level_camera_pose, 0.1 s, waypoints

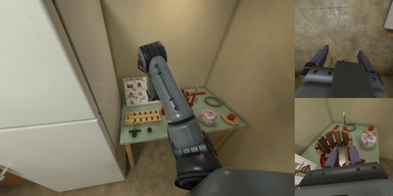R 259 475 658, 78 41 48, 55 -7 -83, 34. L -202 774 -231, 0 100 0, 8 0 100, 94. Base. Head -85 37. Camera 1466, 0 60 80, 100 0 0
R565619414578541548555493417034 L449694192500600500508500600094 B500500500 E500500

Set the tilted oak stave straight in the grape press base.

R563630412580536549553498415034 E504502
